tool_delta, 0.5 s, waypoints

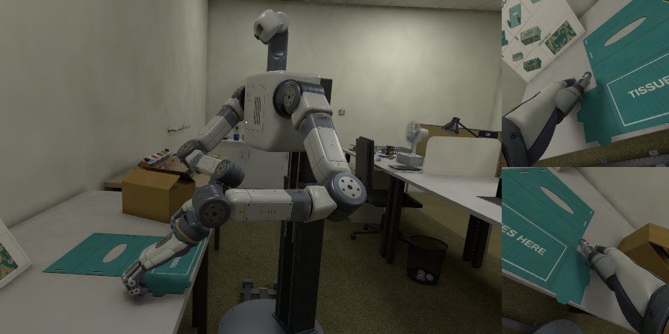R -163 394 939, -1 100 1, -100 -1 6, 0, tips 64 96 80, 23 80 105, 5 83 111, -13 78 106, -31 68 91. L -178 394 620, 0 100 0, 99 0 13, 0, tips 64 -96 79, 23 -80 105, 5 -83 111, -13 -79 106, -32 -68 91. Base. Camera 394, 1 18 98, 100 -5 0

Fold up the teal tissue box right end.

R509518501501501491500i500501500m502501501r500500500l500500500 L487501501499501494500t501500499i500500500m502501499l500500501 B500500500
